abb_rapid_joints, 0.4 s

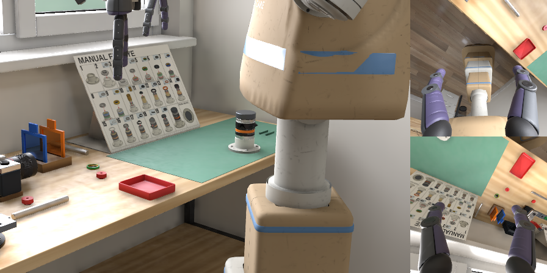R joints -4 132 -10 104 -60 33 41, 294 -559 366, 6 -4 -100, 32 95 -2, 126, tips 0 -74 146, 0 74 147. L joints 124 -14 -104 78 -74 36 -87, 347 -13 351, 0 0 -100, 0 -100 0, 126, tips 0 75 146, 0 -74 147. Torso joints 574. Base. Camera 260 1179 546, -6 -96 -26, -100 5 3
T_ROB_R: MoveAbsJ [-3.9,132.1,-10.5,104.0,-59.7,33.1,41.1], vmax, fine, tool0;
T_ROB_R: g_MoveTo 126.1;
T_ROB_R: Set_thumb [0.0,-74.4,146.1];
T_ROB_R: Set_index [0.0,73.7,146.7];
T_ROB_L: MoveAbsJ [123.6,-13.5,-104.2,78.5,-74.3,35.8,-87.0], vmax, fine, tool0;
T_ROB_L: g_MoveTo 126.1;
T_ROB_L: Set_thumb [0.0,74.6,146.0];
T_ROB_L: Set_index [0.0,-74.0,146.6];
Set_torso [574.4];
Set_base [0.0,0.0,0.0];

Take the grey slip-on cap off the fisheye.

T_ROB_R: MoveAbsJ [12.2,128.6,-38.2,101.7,-53.8,27.5,44.0], vmax, fine, tool0;
T_ROB_R: Set_index [0.0,73.6,146.8];
T_ROB_L: MoveAbsJ [123.6,-13.5,-104.3,78.5,-74.3,35.9,-87.1], vmax, fine, tool0;
